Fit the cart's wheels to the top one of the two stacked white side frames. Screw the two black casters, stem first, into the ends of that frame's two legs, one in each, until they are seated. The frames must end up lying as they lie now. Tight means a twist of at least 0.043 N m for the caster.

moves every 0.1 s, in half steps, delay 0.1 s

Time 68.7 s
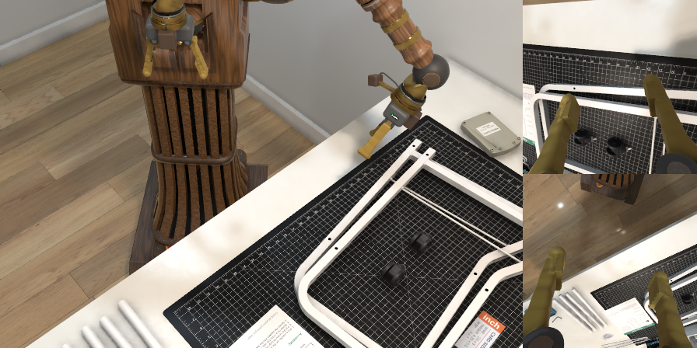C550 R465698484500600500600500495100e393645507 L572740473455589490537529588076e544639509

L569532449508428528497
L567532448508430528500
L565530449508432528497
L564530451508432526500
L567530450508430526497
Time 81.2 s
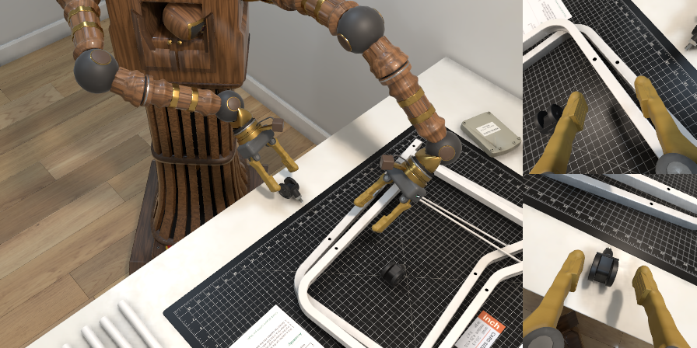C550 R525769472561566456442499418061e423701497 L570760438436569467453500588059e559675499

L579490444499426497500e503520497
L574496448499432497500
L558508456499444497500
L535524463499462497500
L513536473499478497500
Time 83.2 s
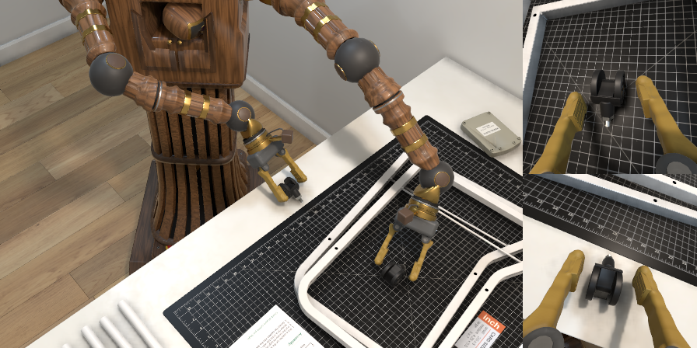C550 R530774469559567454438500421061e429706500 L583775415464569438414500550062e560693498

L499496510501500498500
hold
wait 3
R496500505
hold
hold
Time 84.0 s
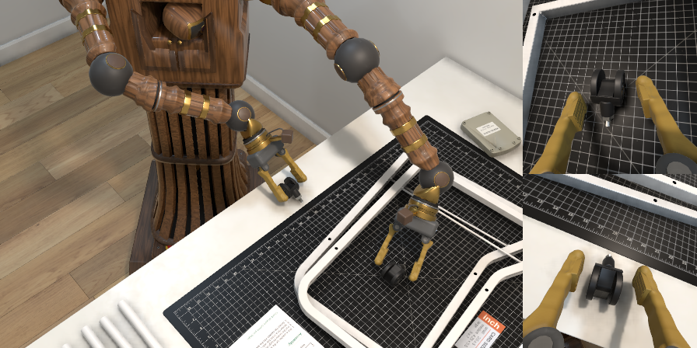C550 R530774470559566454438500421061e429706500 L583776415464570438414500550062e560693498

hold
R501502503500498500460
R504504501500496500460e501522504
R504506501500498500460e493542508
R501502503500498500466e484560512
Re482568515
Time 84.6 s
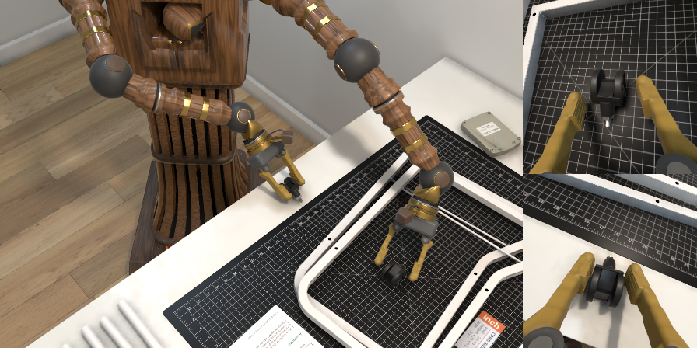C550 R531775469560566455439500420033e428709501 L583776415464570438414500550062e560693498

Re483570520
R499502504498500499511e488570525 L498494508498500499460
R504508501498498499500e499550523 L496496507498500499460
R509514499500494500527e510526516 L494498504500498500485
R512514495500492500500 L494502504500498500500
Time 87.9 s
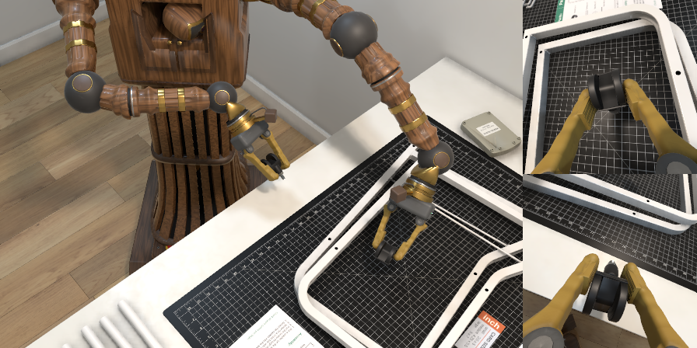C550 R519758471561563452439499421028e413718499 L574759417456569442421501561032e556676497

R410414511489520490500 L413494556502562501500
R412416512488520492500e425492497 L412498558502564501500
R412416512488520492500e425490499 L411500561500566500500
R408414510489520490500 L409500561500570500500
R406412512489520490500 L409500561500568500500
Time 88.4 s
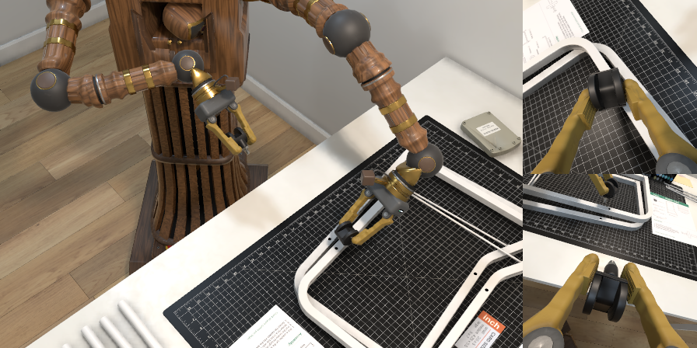C550 R499738473558554439428498431028e396715497 L555759428435569470458501591032e552674495

R408412512489520490500 L411498560502566501500e454544474
R410414513489520490500 L416498559502564501500
R412416512489520490500 L416500559502566501500
R415420510490520491500 L415500561500566500500
R434434510492516493500 L413500562500566500500
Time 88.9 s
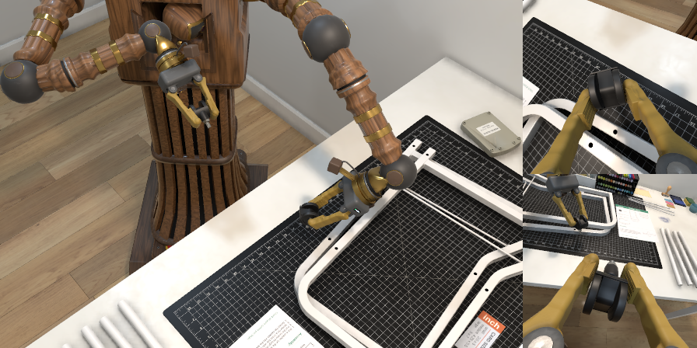C550 R479720475552543427419499442028e381710497 L536759440428570506508500600032e541675491

R453454508495512496500 L415500561500564500500
R477476505 L424510553500556500500
L437524545502546501500
L450548536501528503500e466572487
R503498505 L459564529499514502500
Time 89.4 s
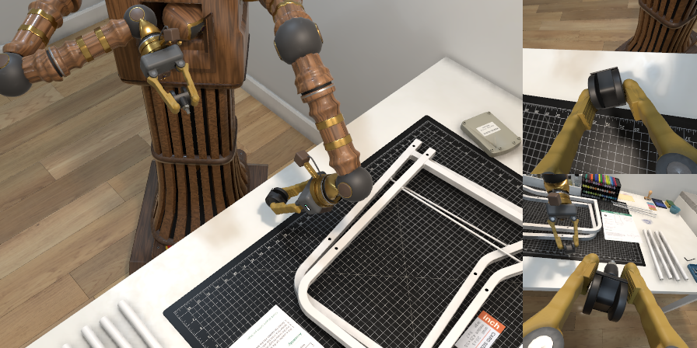C550 R470712475548540422415500447028e376705498 L519762451438570536550500587032e528674488

L469572524
L475564519
L485548514
L494546511499500496500
R503502499500500500500 L501536504
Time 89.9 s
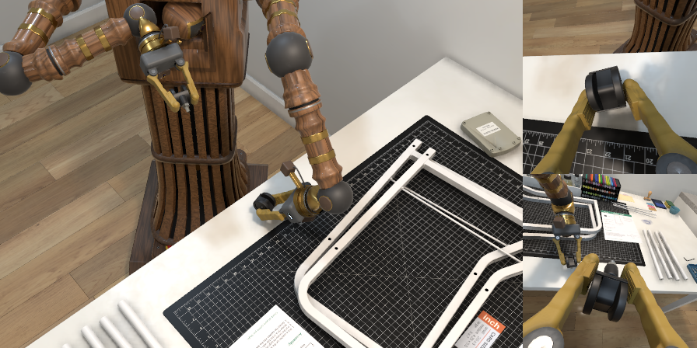C550 R470712476548540422415500447028e376705498 L513773455437568538553501585033e524683487

L504528506
hold
hold
R503498505
hold
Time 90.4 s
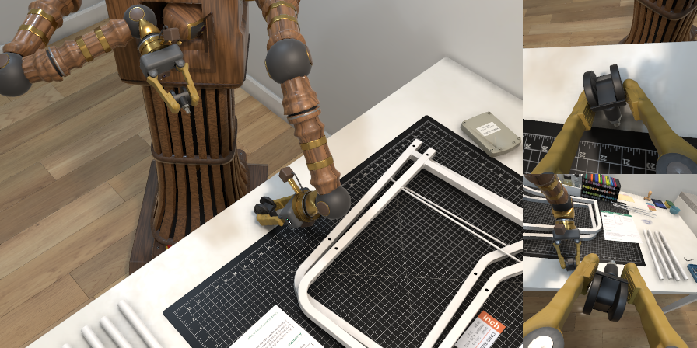C550 R470712476548540422415500447028e376705498 L513778455439569538553500585032e524686487

hold
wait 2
R503498503
R505498504
hold
R503498505 L501498504
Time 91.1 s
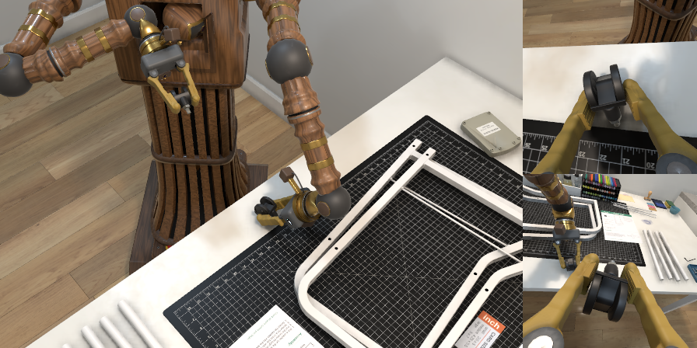C550 R471712475548540422415500447028e376705498 L513778455439569538553500585032e524686487

hold
hold
hold
L498498506500500500527
hold
hold
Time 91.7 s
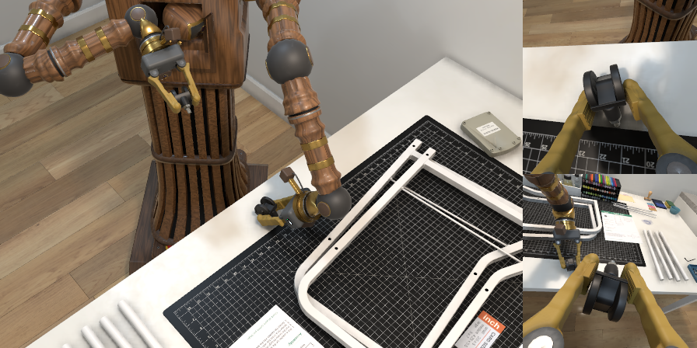C550 R471712476548540422415500447028e376705498 L514778455439569538553500585036e524686487

hold
hold
hold
L501490503
L506480500
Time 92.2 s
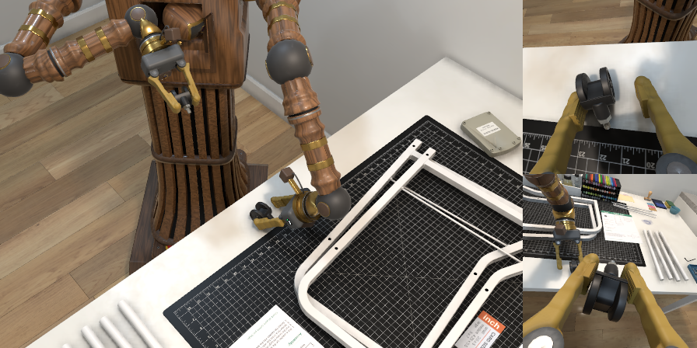C550 R471712476548540422415500447028e376705498 L513778455439569539553500585059e524686487

L516464495
L526446492
L543436491496500499500
L566438496494502494500
L595450506488502486497e533494502
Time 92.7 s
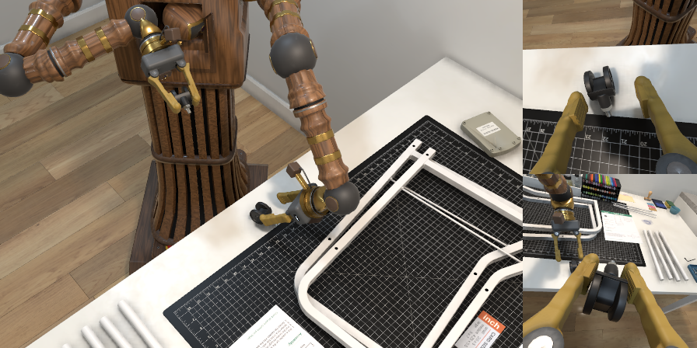C550 R471712475548540422415500447028e376705498 L518770453439570538553500585059e526681487

L623466517483504480500e538492506
L641478525481506475500e540496507
L653484528480506472500
L657484528480506470497
L657484528478506470500
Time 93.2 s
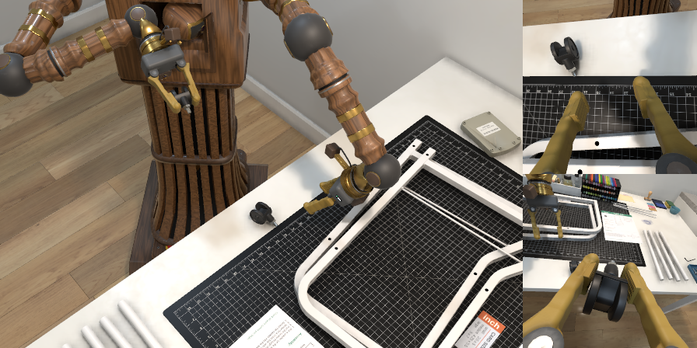C550 R471712476548540422415500447028e376705498 L545763455452582530556502583056e533672490

L653484528478508472500
L647484527480508472500e553512513
L647486527480506472497e549522510
L649484525480506470500
L653484527478506470500
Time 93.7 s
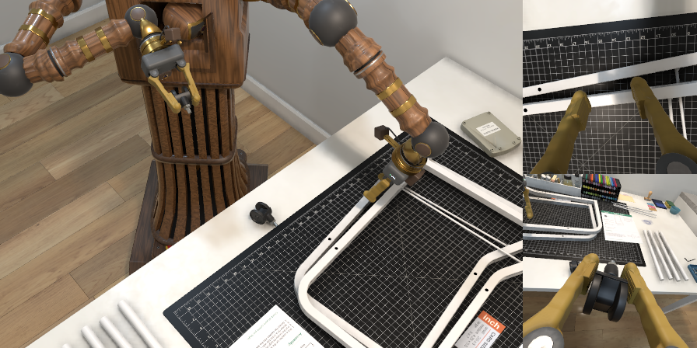C550 R471712476548540422415500447028e376705498 L579760460471594518560503580050e545667494

L655482527478506470500
L655482527478506470496
L655482527478506470500
L649486525478506472500
L641490525480506472500e565552527
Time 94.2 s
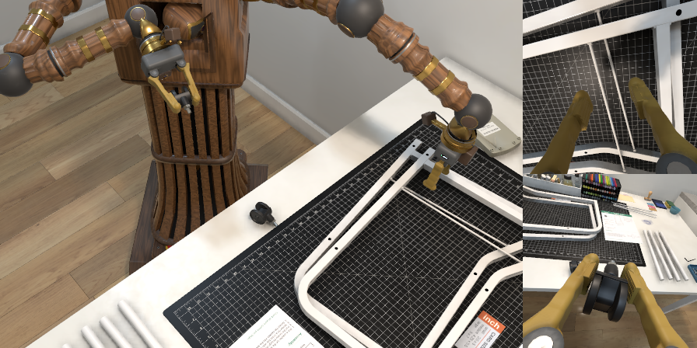C550 R471712476548540422415500447028e376705498 L614756465493600503565502576046e559666501

L615506521484506478500e554566522
L580528513488504484500
L544542506
L518540504
L503528503
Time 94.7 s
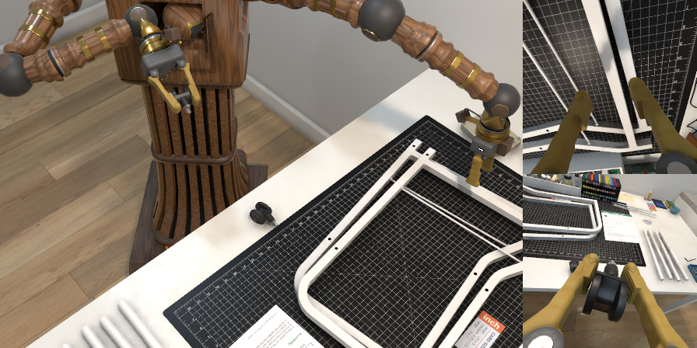C550 R471712476548540422415500447028e376705498 L637760468507599493568500574046e571675508

hold
hold
L496498505
hold
hold
hold
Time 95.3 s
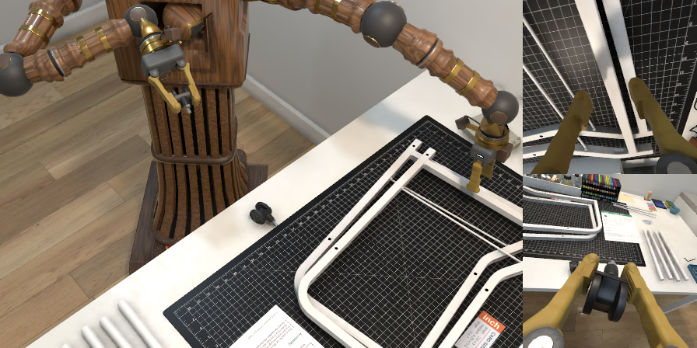C550 R471712476548540422415500447028e376705498 L638764468508599492568501574046e573678508

L498508506498500499497
L499520504499500497496
L501536504
L501544504
L500544506500498500500
L498534506
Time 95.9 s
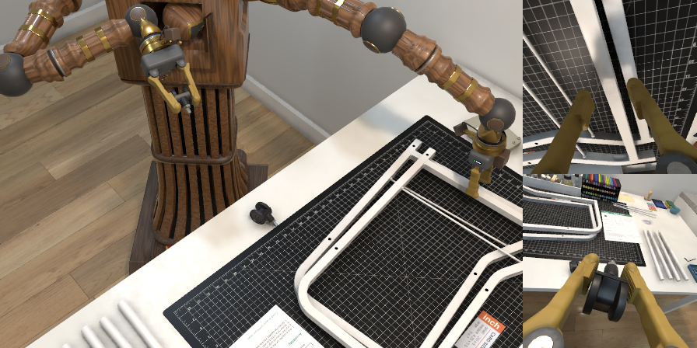C550 R471712476548540422415500447028e376705498 L639769468509599492567500574042e573683508

L498520506
L496510505
hold
hold
hold
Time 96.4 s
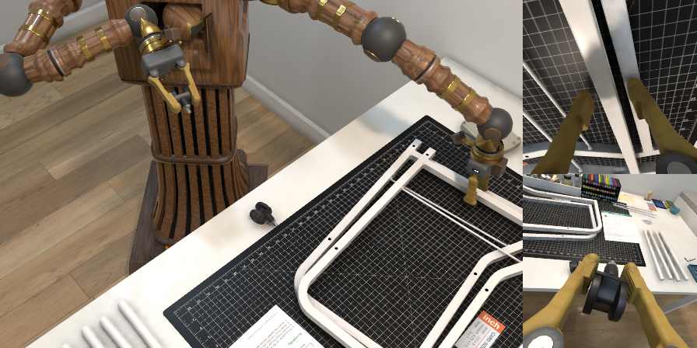C550 R471712476548540422415500447028e376705498 L639775467509599492567500574042e575688509

L496496507498500499460
L496496507498500499460
L496496505500500500461
hold
hold
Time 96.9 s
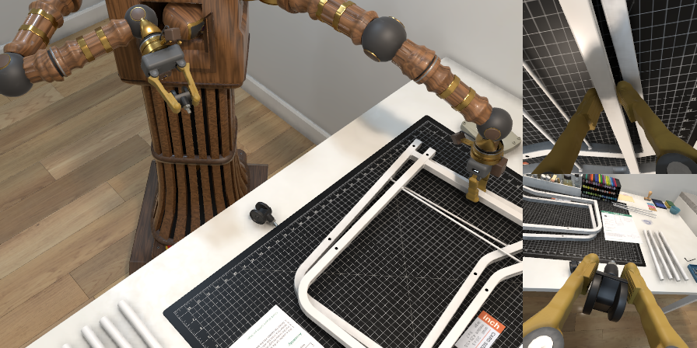C550 R471712476548540422415500447028e376705498 L639775467509599492567500574018e575688509

hold
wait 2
L496496511
L497496516
L498496525498498499500
L500496534
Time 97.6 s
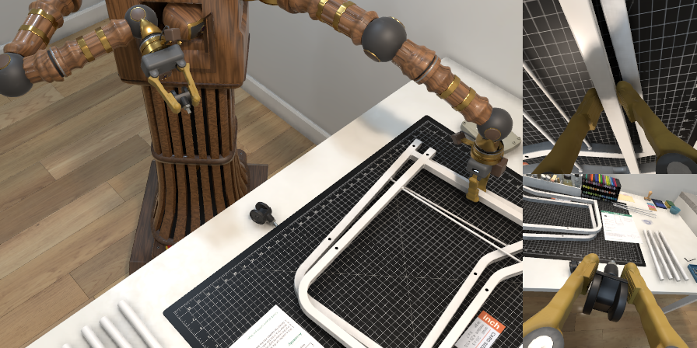C550 R471712475548540422415500447028e376705498 L639775468509599492567500574018e575688509

L502496539500496500500
L502496540500496500500
L501496542500494500500
L498496544501494498500
L497494543501494498500
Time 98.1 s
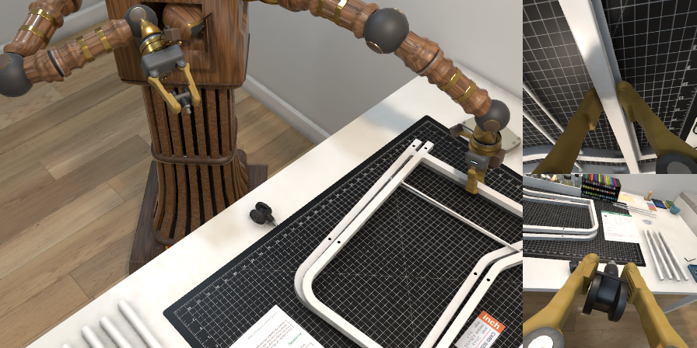C550 R471712475548540422415500447028e376705498 L640775475509599492565501576018e575683509

L491490539503494499500
L484486537503492499500
L477482532503492499500
L468480534503490499500e466480474
L461476536503488499500
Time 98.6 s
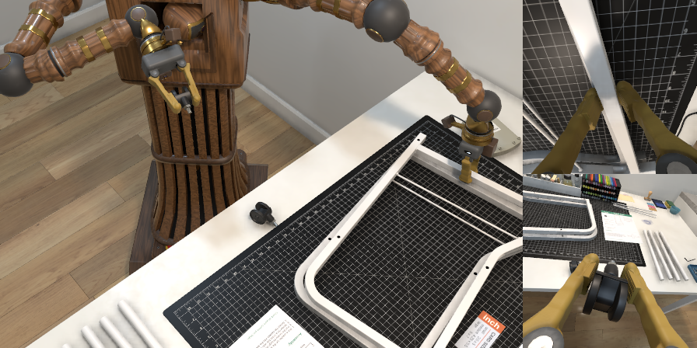C550 R471712475548540422415500447028e376705498 L637774482511599493560499580018e574676509

L453476542503486499500
L448478544503486499500
L442484550502484501500
L435488552502482501500
L430492553502480501500
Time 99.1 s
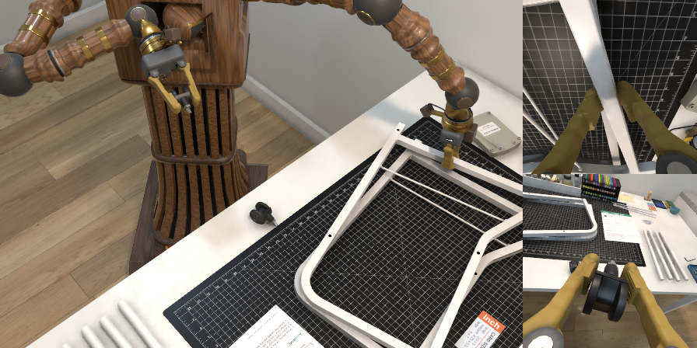C550 R471712475548540422415500447028e376705498 L626771491513599496551497586018e567664508

L429492551500480500500
L428494548499480502500
L427494544499478502500
L426496541499478502500e460486481
L429496538499478502500
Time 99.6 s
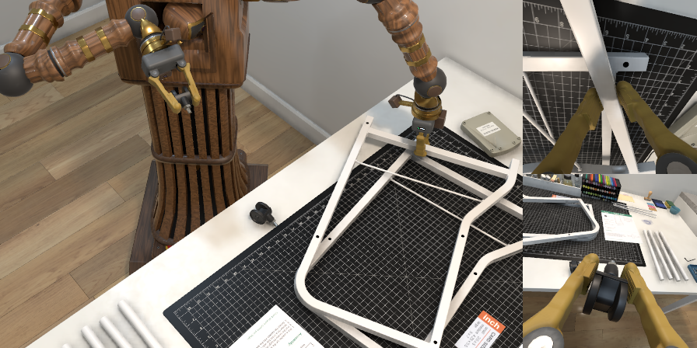C550 R471712475548540422415500447028e376705498 L610771501513599498537496593018e562653510

L436500534499482502500
L445502528497484501500
L457508524497486501500
L467510519496488501500
L474510517496490501500
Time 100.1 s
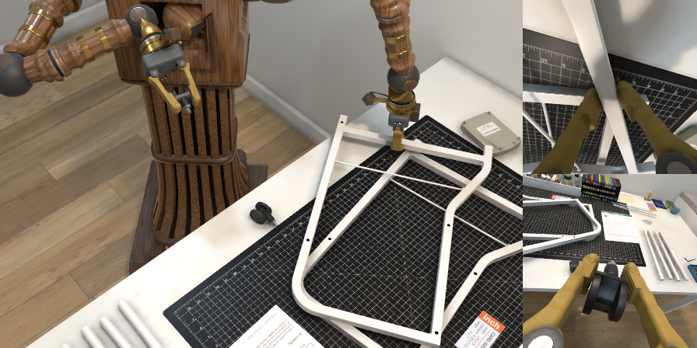C550 R471712476548540422415500447028e376705498 L597772506513599499526498596018e562647514

L479510514496490501500
L483506513
L488502511497494501500
hold
hold
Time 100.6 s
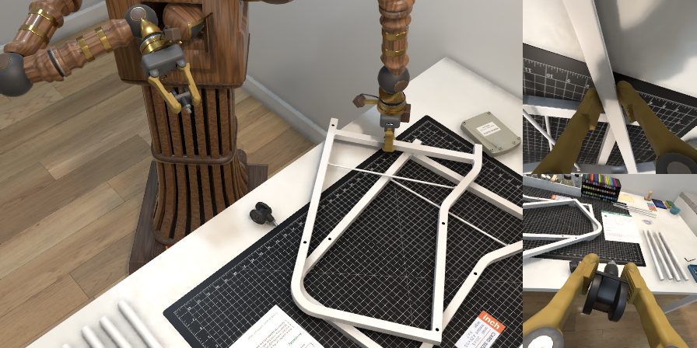C550 R471712475548540422415500447028e376705498 L593775508512599497522500598018e569646520

L501496509500496500500
hold
hold
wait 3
L503496511
hold
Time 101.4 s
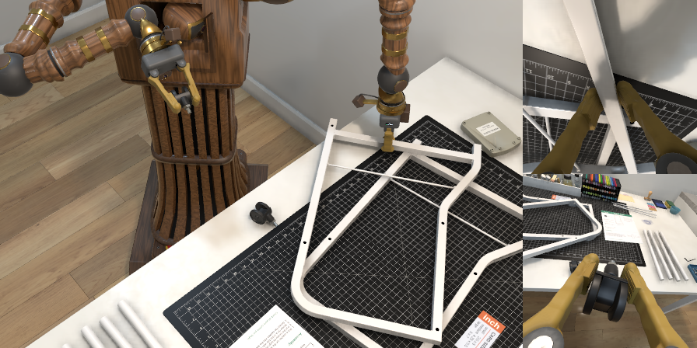C550 R471712475548540422415500447028e376705498 L592775508512599497522500598018e569647521

hold
hold
hold
L502498507499498497514
hold
hold
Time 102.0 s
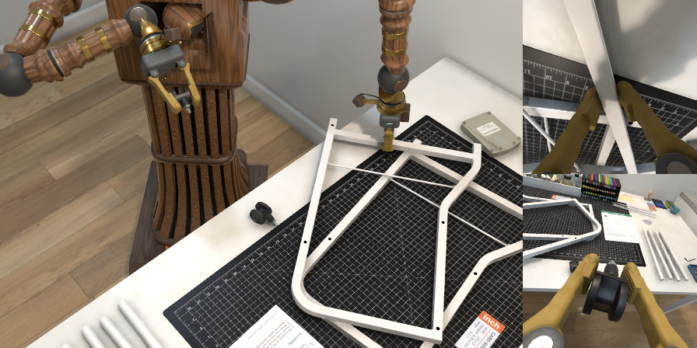C550 R471712475548540422415500447028e376705498 L593775508512599498521500598022e570647521

hold
hold
L502502507
L502506507
L504510506
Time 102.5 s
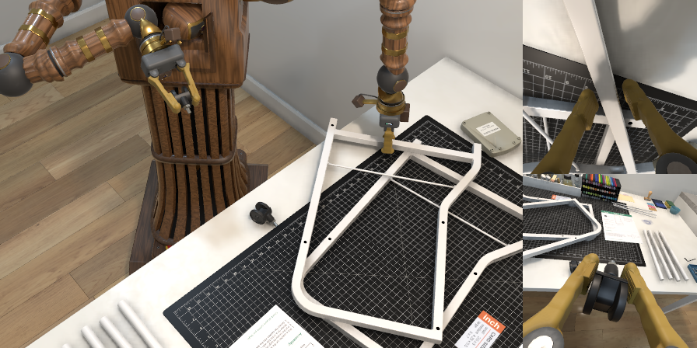C550 R471712476548540422415500447028e376705498 L593775508513599497521500598032e570647522

L504514506500498500500
L504514508
L502510507
L502504507
hold
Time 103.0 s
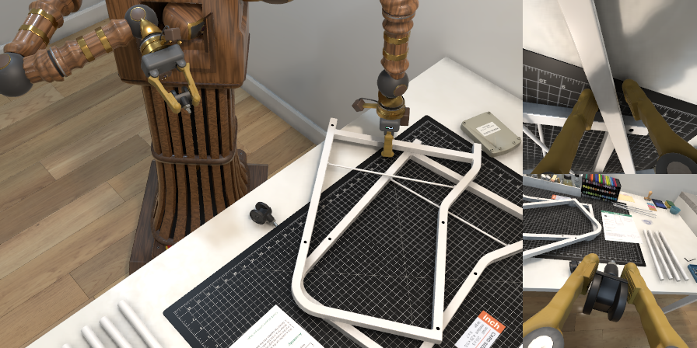C550 R471712476548540422415500447028e376705498 L593779508512599498520500598032e572650522

hold
hold
L502498507498500499468
hold
hold
L502496507
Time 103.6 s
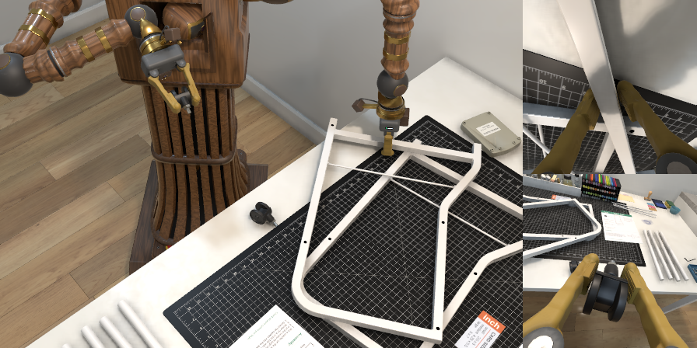C550 R471712476548540422415500447028e376705498 L593779508512599497520500598015e573650523

hold
hold
hold
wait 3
L501492504
hold
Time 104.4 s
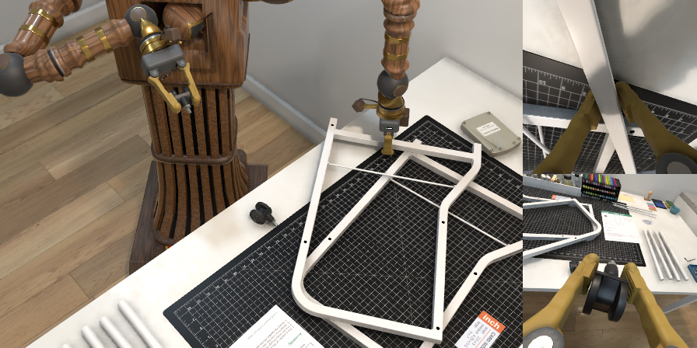C550 R471712476548540422415500447028e376705498 L593779508512599497521500598013e574650523

hold
hold
hold
L501494504
hold
Le467510458
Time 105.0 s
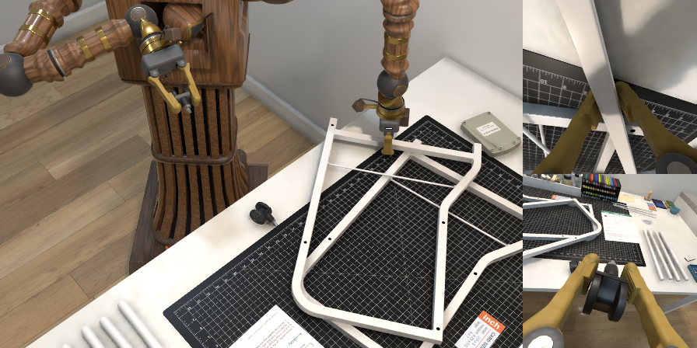C550 R471712476548540422415500447028e376705498 L593779508512599497521500598013e573650522

L501496504
Le474510464
hold
hold
Le475510467
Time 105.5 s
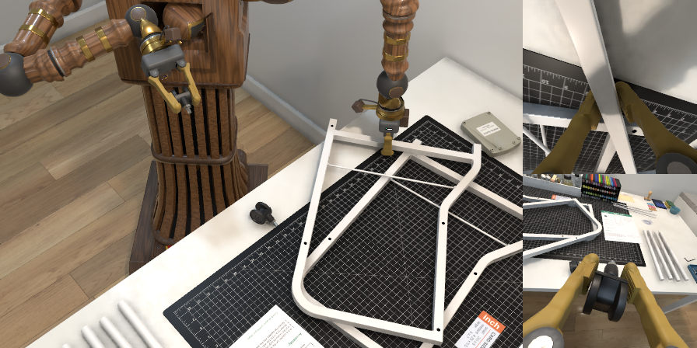C550 R471712475548540422415500447028e376705498 L593779507512599497521501598013e573650522

hold
hold
Le480506472
Le481506473
Le483506475
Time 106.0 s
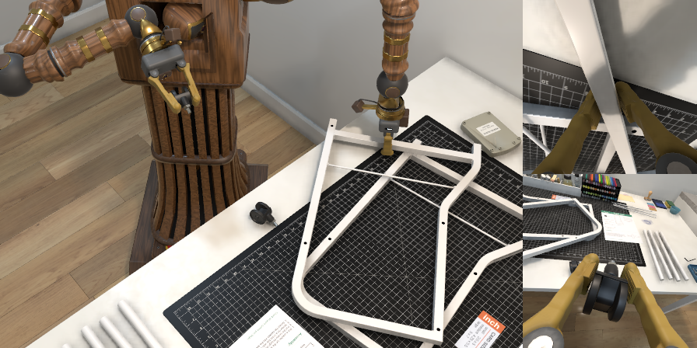C550 R471712475548540422415500447028e376705498 L593779508512599497521501598013e573650522

Le483506475
Le485506476
L503488505e481500479
L501480504503498499500e476494477
L501462504507498498500
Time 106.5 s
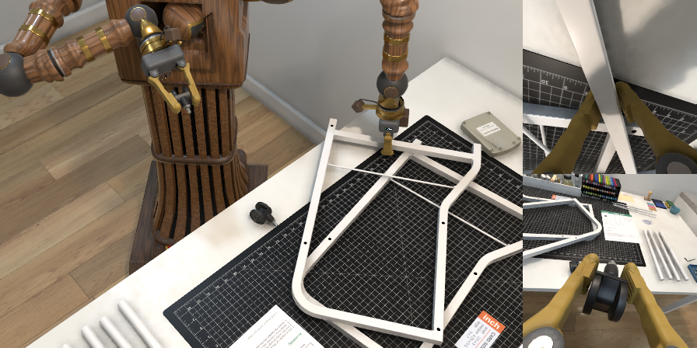C550 R471712475548540422415500447028e376705498 L593779508512599497521501598013e573650522

L499442504511498497500
L495424503516496495500
L489414503516494495500
L481414500516492495500
L473414500516492497500
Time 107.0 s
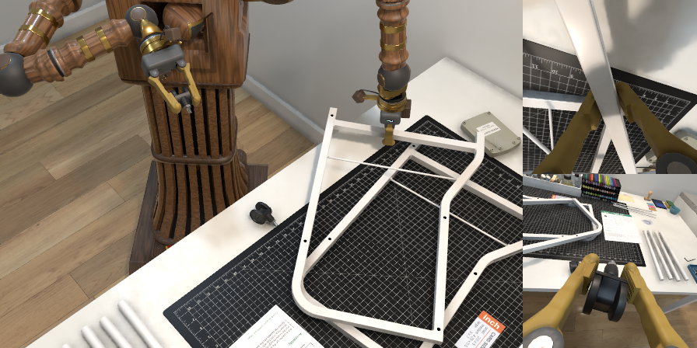C550 R471712475548540422415500447028e376705498 L591765508514599507520490598013e561638522

L467420498516490497500
L463424497516488497500
L459428495514488496500
L454430493513486498500
L448430492513484498500e440482489
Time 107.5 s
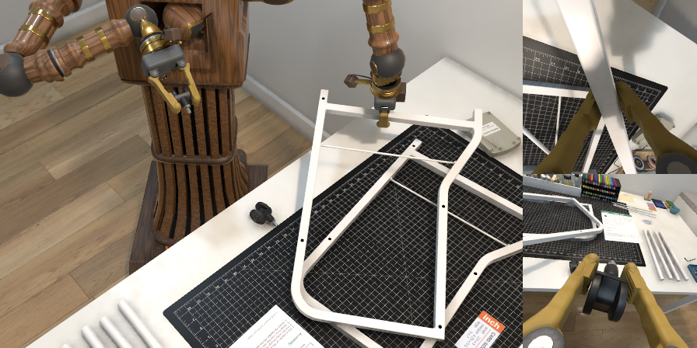C550 R471712475548540422415500447028e376705498 L584750507515597520513478597013e549629523

L443432488513482498500e442486490
L439434487513482498500e444492486
L437438486513480500500e442496483
L434444483511480499500e445502480
L430450482510478501500
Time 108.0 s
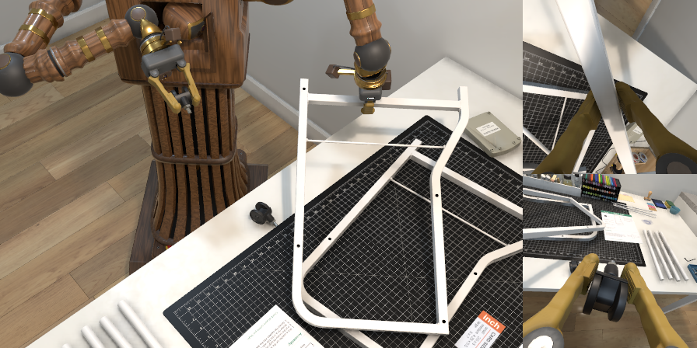C550 R471712475548540422415500447028e376705498 L571736504513594532501467595013e536623525

L427460478508478501500
L423468477506476500500
L419480476504476501500
L418486475502476501500
L418492474500476500500
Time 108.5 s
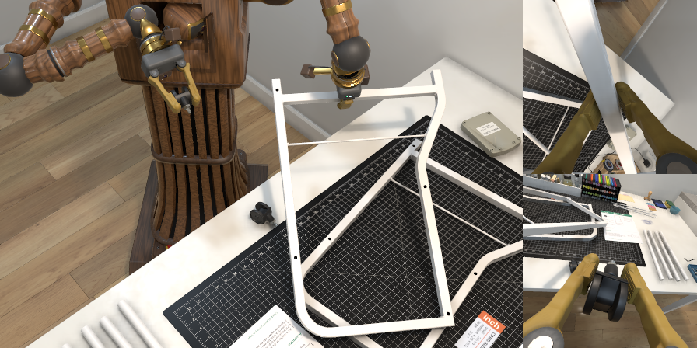C550 R471712475548540422415500447028e376705498 L555728498507591540486461591013e524621525

L419496470500476500500
L423498467498476499500
L428498464497478501500
L430498463497478501500
L431496459499478502500e481534456
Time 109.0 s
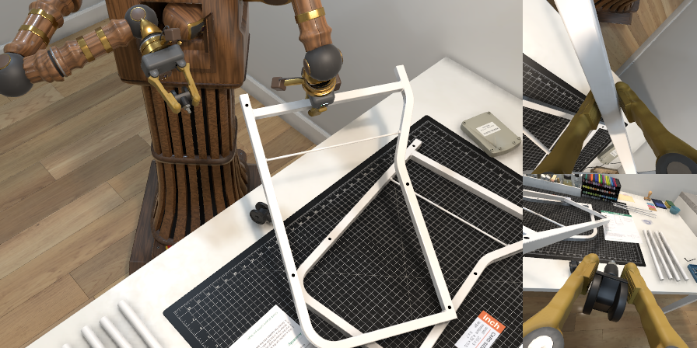C550 R471712475548540422415500447028e376705498 L537727491500591541471461587013e515623522

L431498454500478500500e490536453
L432498451500478500500e495538452
L438498451497478501500e491542451
L446496453497480501500e486544451
R501500503 L457496463497484501500e489540455
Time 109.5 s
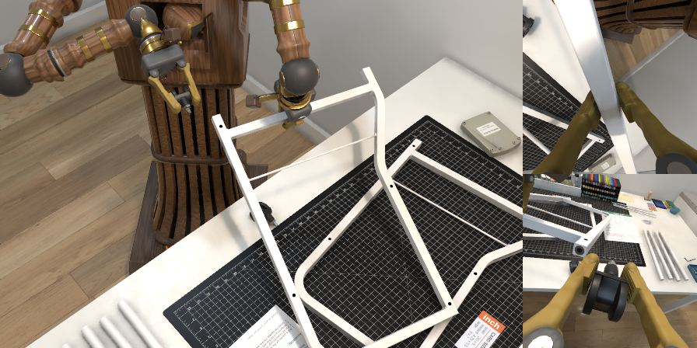C550 R471712475548540422415500447028e376705498 L522727481494591541457461581013e510626518

R504502501 L469496473
R505506497 L483498486500494500500
R508510494
R509510492
R508508494
